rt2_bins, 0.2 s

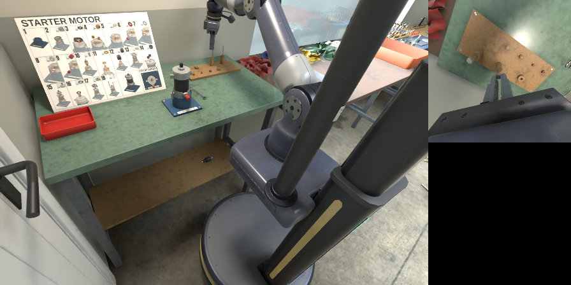R 708 -73 960, 0 0 -100, -78 63 0, 9. Base. Camera -227 519 1353, 59 -43 -69, -51 -85 9

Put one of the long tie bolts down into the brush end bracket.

0 128 128 137 128 128 128 241 128 128 128
